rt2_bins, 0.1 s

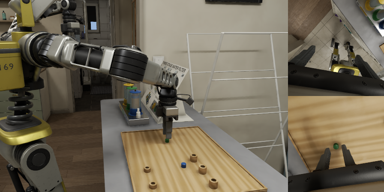R 366 -435 45, 0 0 -100, -56 -83 0, 32. L 320 180 361, 0 0 -100, 0 -100 0, 110. Base. Camera -294 -958 414, 69 68 -25, 70 -71 0

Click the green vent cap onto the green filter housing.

0 128 128 124 128 128 126 181 128 128 128 128 128 128 0 128 128 128
